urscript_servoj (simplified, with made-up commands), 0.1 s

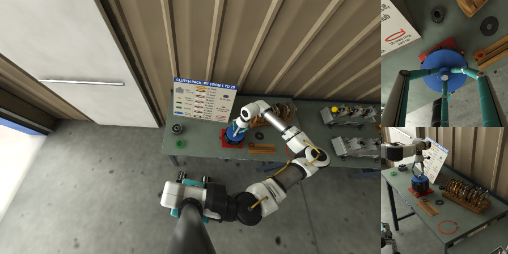R joints 89 54 -99 95 -92 83 3, 512 -254 140, -2 -2 -100, -79 -61 3, 35, tips 0 -23 198, 21 14 199, -20 13 200. Torso joints 462. Base. Camera 39 2 1115, 42 9 -91, 20 -98 -1
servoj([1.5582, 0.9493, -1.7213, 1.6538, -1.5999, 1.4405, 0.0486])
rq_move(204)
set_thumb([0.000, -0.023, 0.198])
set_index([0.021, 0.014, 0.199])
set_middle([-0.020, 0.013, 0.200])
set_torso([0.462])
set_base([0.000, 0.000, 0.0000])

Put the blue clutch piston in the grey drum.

servoj([1.4952, 0.9365, -1.7379, 1.6296, -1.6397, 1.3740, 0.0464])
rq_move(225)
set_thumb([0.000, 0.004, 0.189])
set_index([-0.016, -0.007, 0.182])
set_middle([0.018, -0.009, 0.181])
